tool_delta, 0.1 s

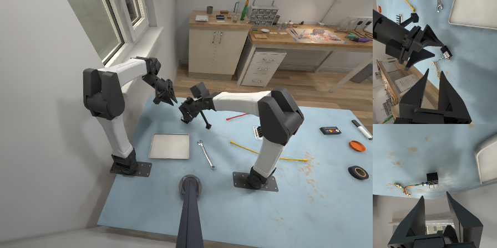R 8 576 460, -60 72 35, -51 0 -86, 52. L -68 489 485, 66 75 -1, -75 66 1, 27. Camera 635, 0 82 58, 100 0 0

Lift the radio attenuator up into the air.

R512500511505500506500
